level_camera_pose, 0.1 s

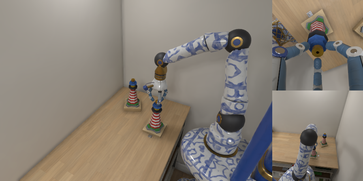R 133 616 821, 0 100 0, -2 0 100, 39, tips 0 -27 146, 24 14 146, -24 14 146. Base. Camera 843, 1 56 83, 100 -2 0
R533654455500600500498500600039t500500500i500500500m500500500 B500500500

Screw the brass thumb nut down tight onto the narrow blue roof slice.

R533654455500600500455500589040m499500500
